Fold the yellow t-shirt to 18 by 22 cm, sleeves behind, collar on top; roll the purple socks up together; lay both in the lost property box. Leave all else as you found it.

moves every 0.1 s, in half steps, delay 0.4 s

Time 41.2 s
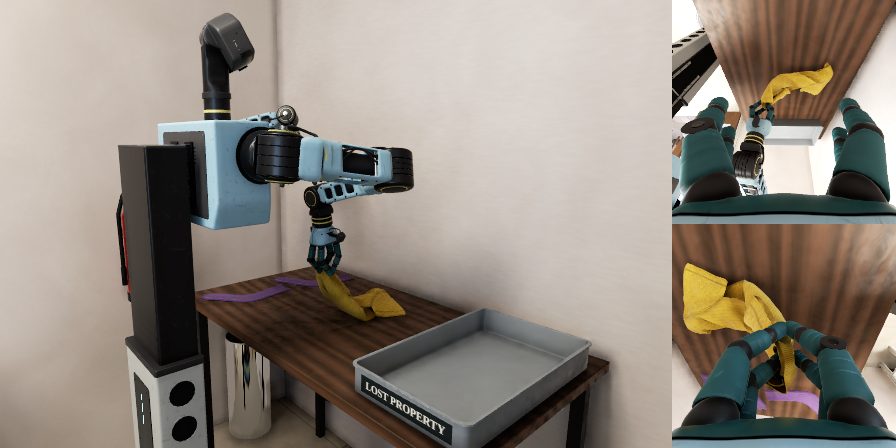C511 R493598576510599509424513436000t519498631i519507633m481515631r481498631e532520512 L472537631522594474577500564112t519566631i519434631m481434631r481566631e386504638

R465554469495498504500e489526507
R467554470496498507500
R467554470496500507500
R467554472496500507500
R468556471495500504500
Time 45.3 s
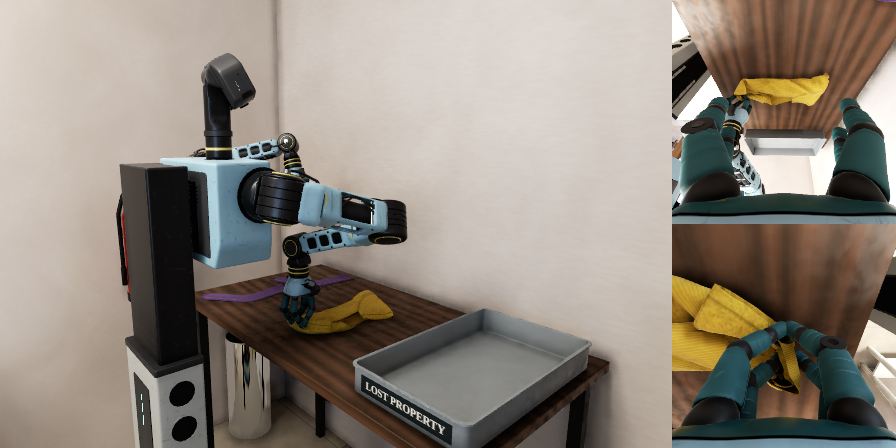C511 R474631560500600501423501436000t519498631i519507633m481515631r481498630e530551513 L472561631522594474577500564112t519566631i519434631m481434631r481566631e385526638

Re506528497 L499550497e504554500
Re505526498 L500548496e502550501
Re505526498 L500546496e503548499
Re505528498 L499542497e504548500
R499502497e504528498 L499538497e504548500
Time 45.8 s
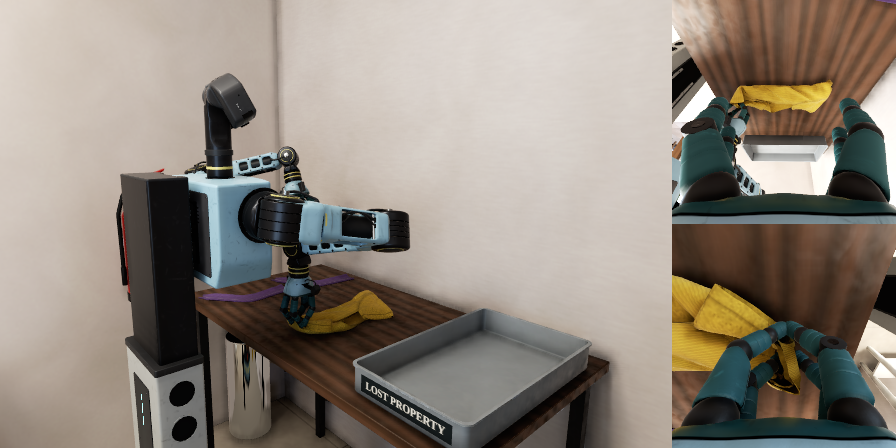C511 R474631560500600501423501436000t519498631i519507633m481515631r481498630e531556513 L472572631522594474577500564112t519566631i519434631m481434631r481566631e385537638

Re504524498 L499534497e504542500
Re503518499 L500530496e504534500
L500526496e500528500
L499520497e500520500
L499514497e500514500
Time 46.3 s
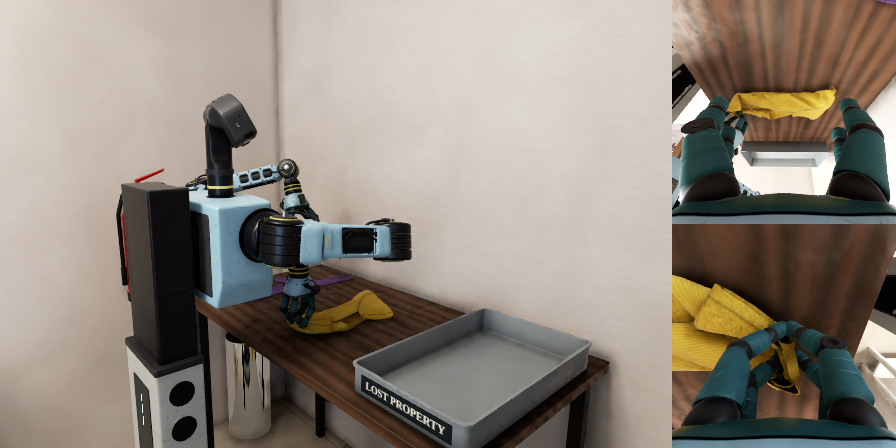C511 R474631560500600501423500436000t519498631i519507633m481515631r481498630e533562512 L472582631522594474577500564112t519566631i519434631m481434631r481566631e386548638

L499510497e500510500
Le506510501
hold
hold
hold
